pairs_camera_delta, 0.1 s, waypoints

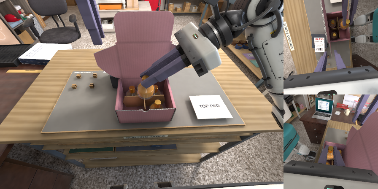R 12 -43 333, -77 46 44, -9 -77 64, 21. L -124 -165 338, 5 64 77, 5 77 -64, 30. Base. Head -3 50. Camera 413, 0 -64 -77

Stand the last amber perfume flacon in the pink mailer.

R: position x=-38 y=+10 z=-1 rotation rx=+0.0 ry=-2.9 rz=-2.7 grip=-9 | L: position x=+0 y=+0 z=+0 rotation rx=+0.0 ry=+0.1 rz=+0.0 | base forward=+0 left=+0 turn_left=+0.0 | head pan=+0.1 tilt=+0.0
